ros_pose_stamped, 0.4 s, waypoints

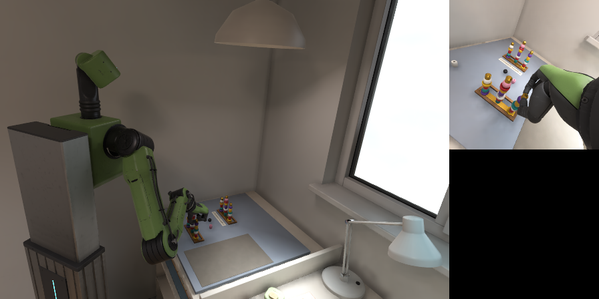R 336 -280 873, 10 8 -99, 88 -48 5, 2, tips 18 33 106, 19 58 108, 6 43 66, -10 41 59. Base. Camera -619 -779 1624, 87 35 -33, 40 -92 7
pose: {position: {x: 0.3363, y: -0.2802, z: 0.8730}, orientation: {x: -0.857, y: -0.511, z: -0.066, w: 0.009}}
gripper: {position: 0.0023}
thumb: {thumb_x: 0.0178, thumb_y: 0.0333, thumb_z: 0.1064}
index: {index_x: 0.0189, index_y: 0.0578, index_z: 0.1079}
middle: {middle_x: 0.0062, middle_y: 0.0434, middle_z: 0.0662}
ring: {ring_x: -0.0098, ring_y: 0.0411, ring_z: 0.0592}
base: {forward: 0.0000, left: 0.0000, turn_left: 0.000}

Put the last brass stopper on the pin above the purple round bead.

pose: {position: {x: 0.3369, y: -0.2798, z: 0.8737}, orientation: {x: -0.858, y: -0.510, z: -0.066, w: 0.009}}
gripper: {position: 0.0027}
thumb: {thumb_x: 0.0177, thumb_y: 0.0323, thumb_z: 0.1064}
index: {index_x: 0.0189, index_y: 0.0588, index_z: 0.1079}
middle: {middle_x: 0.0061, middle_y: 0.0435, middle_z: 0.0661}
